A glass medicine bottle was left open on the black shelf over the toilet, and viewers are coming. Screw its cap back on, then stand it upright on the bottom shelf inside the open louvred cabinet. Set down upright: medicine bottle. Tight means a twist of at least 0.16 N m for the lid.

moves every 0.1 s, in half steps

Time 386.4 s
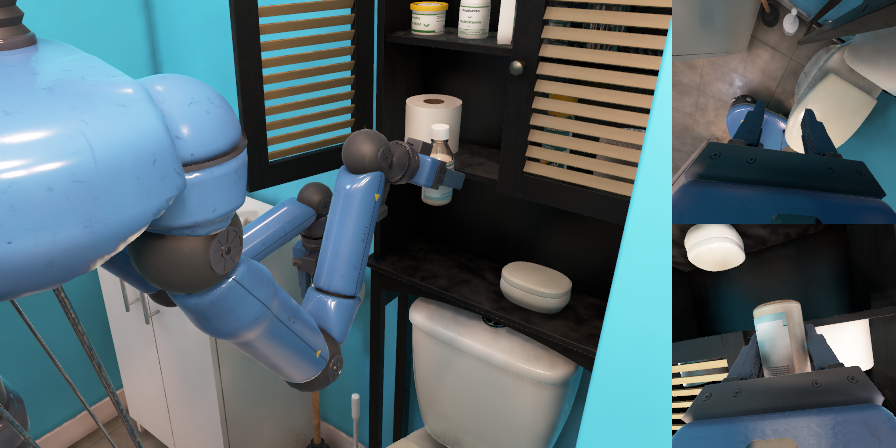C527 R549604502565543563430500572058e487649427 L488687525500600500591500460052e423647483

R533416526500508500500
R553438545500506500500
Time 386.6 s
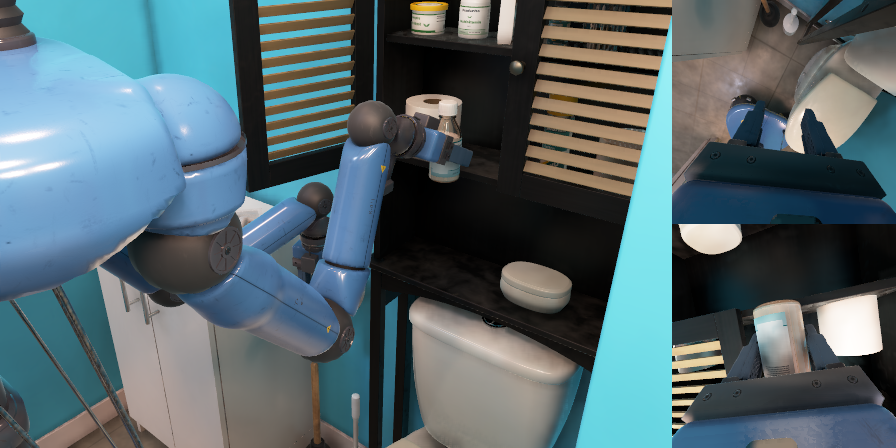C527 R553596506567543561433500574058e492642435 L488687525500600500591500460052e423647483

R568470558501504498500
R575496567
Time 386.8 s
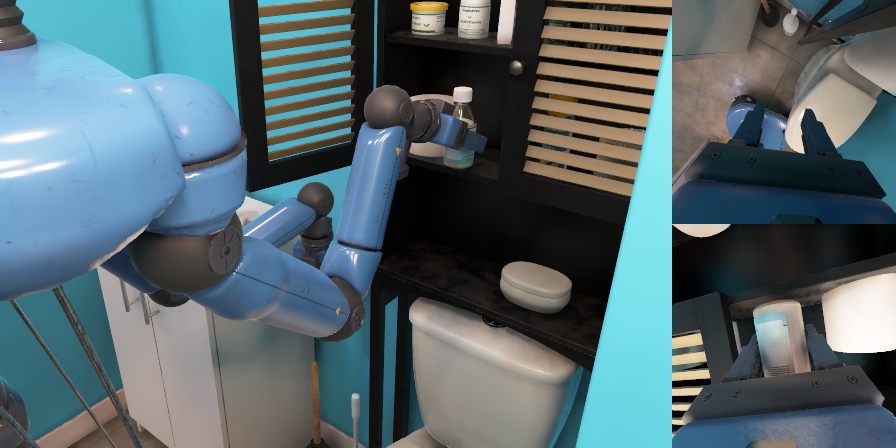C527 R559594511568543560434501575058e496636440 L488687525500600500591500460052e423647483

R572508563
R563508555
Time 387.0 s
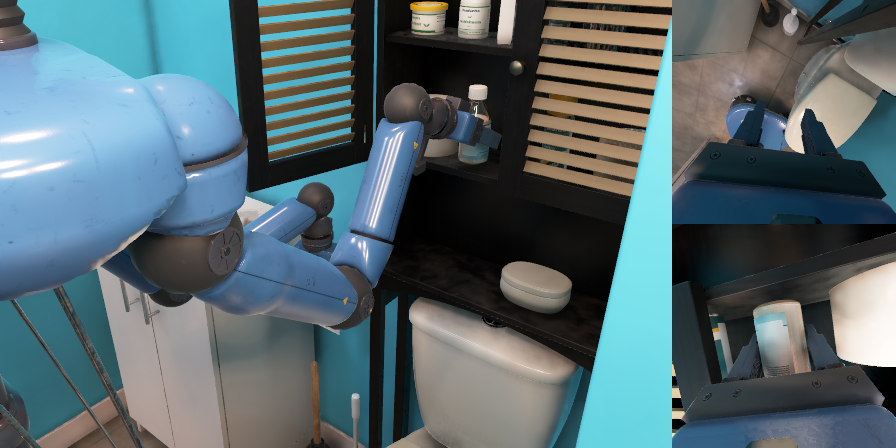C527 R569595520568543560434501575058e499632442 L488687525500600500591500460052e423647483

R542510539
R523512520
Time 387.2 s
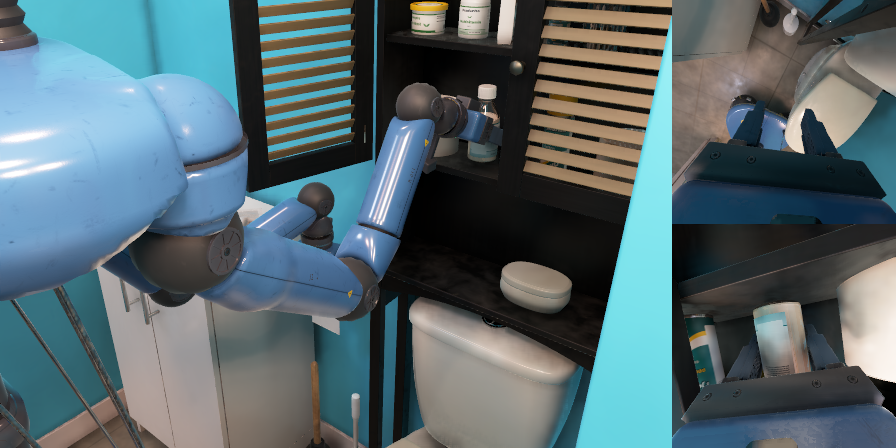C527 R573596524568542560434501575058e501629443 L488687525500600500591500460052e423647483

R509514508
R502512501
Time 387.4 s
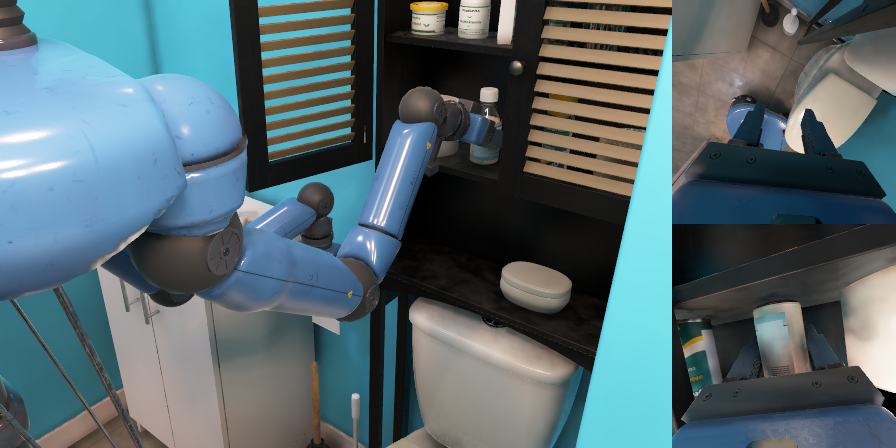C527 R574597525568542560434501575058e502629443 L488687525500600500591500460052e423647483

R500508500
hold
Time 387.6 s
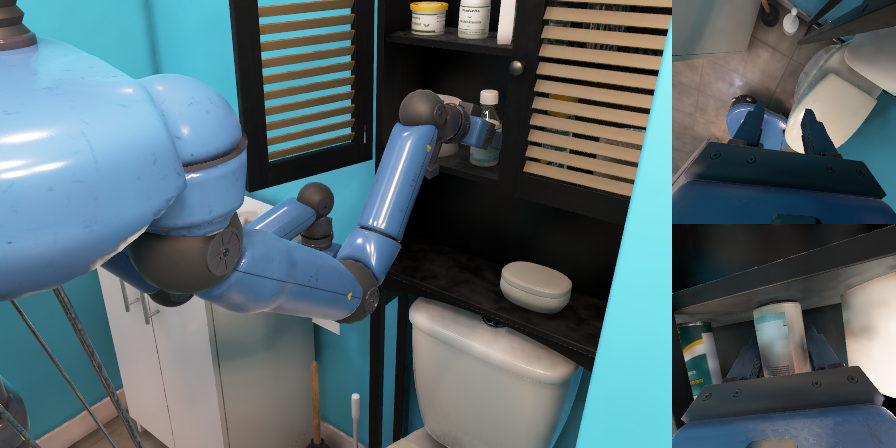C527 R574599525568542560433501575058e501629442 L488687525500600500591500460052e423647483

R498500499
hold
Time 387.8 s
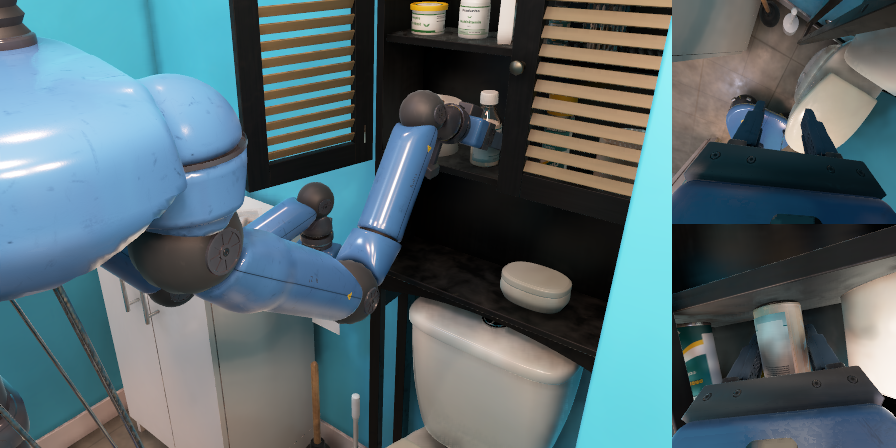C527 R574599525568542560433500575058e501629442 L488687525500600500591500460052e423647483

hold
hold
